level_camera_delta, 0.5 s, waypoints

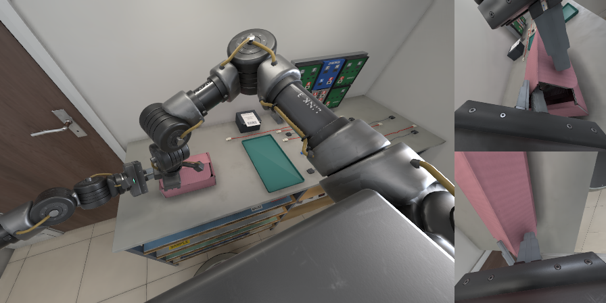R -206 479 273, -31 94 14, 32 24 -92, 0. L -247 487 330, 71 33 62, 12 81 -58, 6. Base. Camera 606, 0 76 65, 100 0 0

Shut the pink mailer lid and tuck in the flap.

R502527511509500503501 L503512494519500505494 B500500500
